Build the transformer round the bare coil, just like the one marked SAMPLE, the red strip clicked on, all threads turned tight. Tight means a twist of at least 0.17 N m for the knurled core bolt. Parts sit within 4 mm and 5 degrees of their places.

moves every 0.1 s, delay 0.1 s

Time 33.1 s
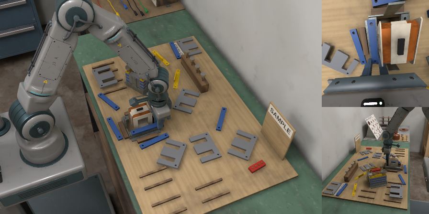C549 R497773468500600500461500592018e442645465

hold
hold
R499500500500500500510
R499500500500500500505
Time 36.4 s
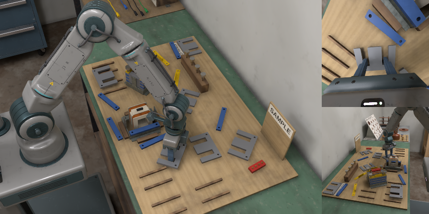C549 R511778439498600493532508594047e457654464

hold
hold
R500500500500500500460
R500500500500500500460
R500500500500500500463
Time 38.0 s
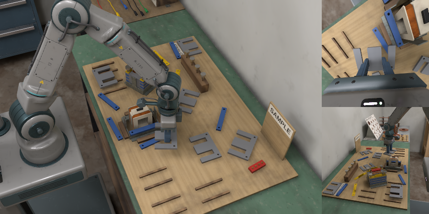C549 R503757450499600494485506599038e437641459

R473474538502454502500
R472483539502452502500
R471491540502451502500
R472493540502452501500
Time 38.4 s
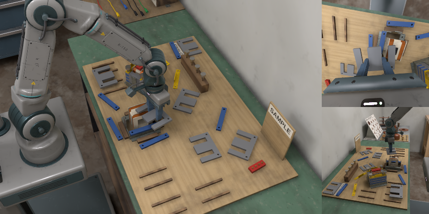C549 R492750466499600496427502568038e425635454

R472495540502452501500
R471496540502452501500
R472498539502453501500
R474500536502455500500
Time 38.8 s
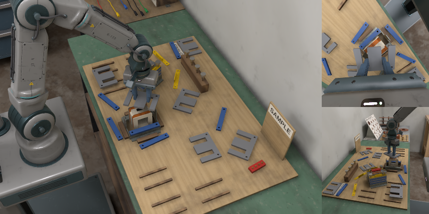C549 R481749482500600498400500508038e419634453

R478506530502463500500
R483514523501472500500
R489528514501482500500e511506518
R494538508501489500500
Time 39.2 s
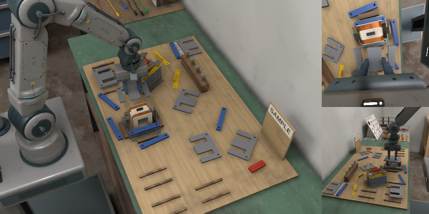C549 R473755492500600500406500466038e420635457

R497534503500495500500
R499522501
R500509500
R500502500
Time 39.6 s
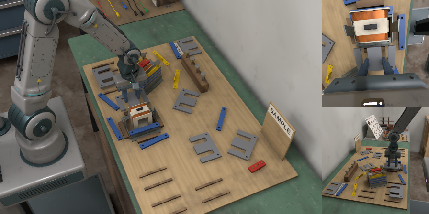C549 R473766493500600500408500461038e426638463

hold
hold
R501505498
R502512496499499499500
R502515495
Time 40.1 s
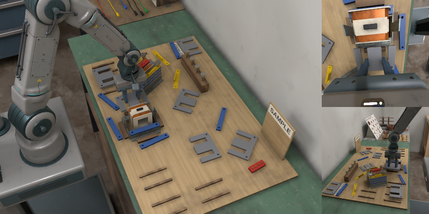C549 R473767493500600500408500461038e428639464

R502512496
R502507495
R502503494
R503501492
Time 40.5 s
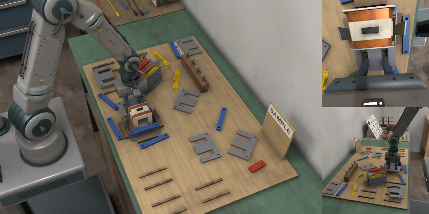C549 R474772491501600499408500461038e431640466

R504500491
R505500488
R506499485
R506500486
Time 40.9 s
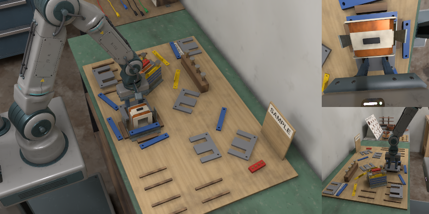C549 R475773487501600499408500461038e432640464

R505500489501501500500
R502500493
R502499495500500500500
hold
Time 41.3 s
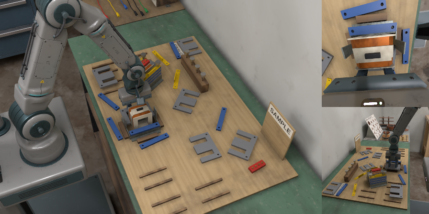C549 R477773483500600500408500461038e433640462

R501499499
hold
hold
R500500500500500500510
R500500500500500500508
